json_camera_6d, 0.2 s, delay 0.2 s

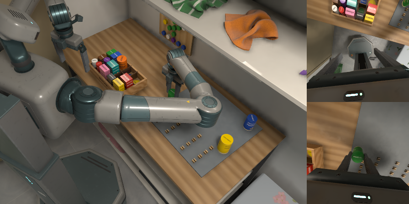R 102 -48 1405, 0 62 79, 68 58 -45, 46. L -358 -174 1202, -1 62 78, 89 37 -28, 128. Base. Camera 1177, 0 -62 -79
{"right": {"position": [0.102, -0.048, 1.405], "rotation": [0.736, -0.533, 0.417, 0.677, 0.581, -0.453], "gripper": 0.046}, "left": {"position": [-0.358, -0.174, 1.202], "rotation": [0.462, -0.694, 0.552, 0.887, 0.366, -0.281], "gripper": 0.128}, "base": [0.000, 0.000, 0.000]}

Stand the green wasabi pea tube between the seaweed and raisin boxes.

{"right": {"position": [0.035, -0.110, 1.383], "rotation": [0.614, -0.621, 0.488, 0.790, 0.484, -0.377], "gripper": 0.043}, "left": {"position": [-0.358, -0.174, 1.202], "rotation": [0.462, -0.694, 0.552, 0.887, 0.365, -0.283], "gripper": 0.128}, "base": [0.000, 0.000, 0.000]}
